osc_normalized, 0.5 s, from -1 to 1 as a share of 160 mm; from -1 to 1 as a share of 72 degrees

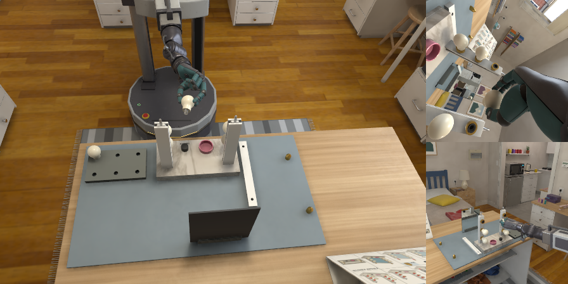R 757 133 242, 96 -27 -10, 28 94 20, 36, tips 15 18 122, 24 69 123, 6 70 123, -8 28 64, -17 31 56. Base. Camera 1414 148 973, -56 6 -83, 4 100 5

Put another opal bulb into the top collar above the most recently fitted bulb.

[-0.088, 0.469, -0.032, -0.401, -0.017, 0.140, 0.54, 0.010, 0.002, 0.005, 0.000, 0.000, 0.000, 0.000, 0.000, 0.000, 0.000, 0.000, 0.000, 0.000, 0.000, 0.000, 0.000, 0.000, 0.000]
